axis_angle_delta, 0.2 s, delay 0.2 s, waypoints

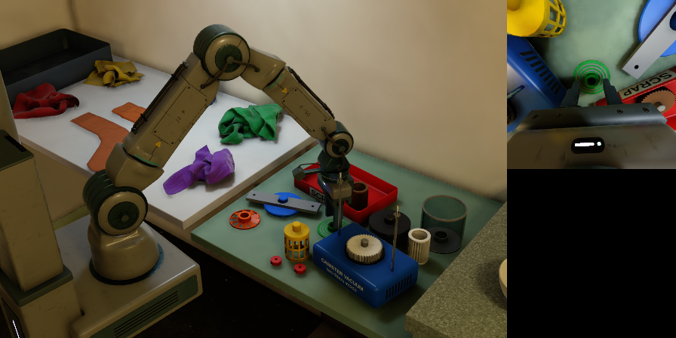R 537 -191 820, 0 0 -100, 45 89 -1, 43. Base. Camera -426 -1059 1792, 54 65 -54, 75 -66 -5

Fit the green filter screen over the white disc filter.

position: 0.0 0.0 -2.2; rotation: 0.08 -0.71 0.70 0.1
base: 0.0 0.0 0.0
